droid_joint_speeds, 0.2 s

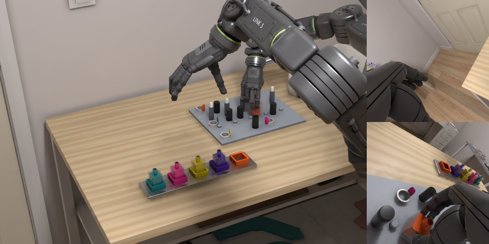R joints 83 66 -102 67 132 -78 -105, 477 -404 51, 0 1 -100, -12 99 1, 29, tips 13 18 104, 20 59 106, 5 59 105, -8 34 55, -18 33 50. L joints 166 45 -131 117 105 -81 78, 433 216 412, 0 0 -100, -93 -38 0, 81, tips 13 10 103, 18 -89 104, 3 -90 105, -11 -90 102, -24 -88 86. Torso joints 684. Base. Camera 35 1256 993, 33 -80 -51, -93 -36 -4

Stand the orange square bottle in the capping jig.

[0.00, 0.00, 0.00, -0.01, 0.00, 0.00, 0.00, 0.83, 0.000, 0.002, -0.004, 0.001, 0.007, -0.004, 0.000, 0.011, -0.004, 0.000, 0.000, 0.000, 0.000, 0.000, 0.000, 0.00, 0.00, 0.00, 0.00, 0.00, 0.00, 0.00, 0.00, 0.000, 0.000, 0.000, 0.000, 0.000, 0.000, 0.000, 0.000, 0.000, 0.000, 0.000, 0.000, 0.000, 0.000, 0.000, 0.000, 0.000, 0.000, 0.00]
